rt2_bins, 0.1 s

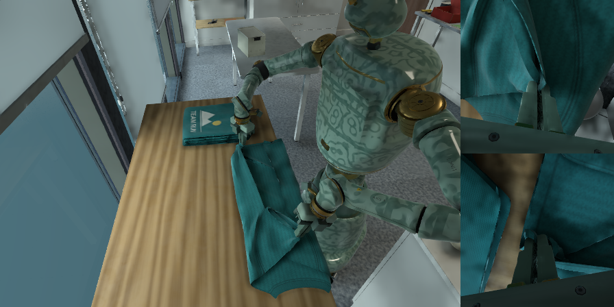R 443 -201 842, 0 0 -100, -40 92 0, 3. L 406 305 860, 35 -4 -94, -93 13 -35, 3. Base. Camera 705 680 1617, -16 -72 -68, -96 26 -4

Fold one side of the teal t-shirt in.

0 127 128 127 128 128 114 244 125 129 126 127 124 128 244 128 128 128
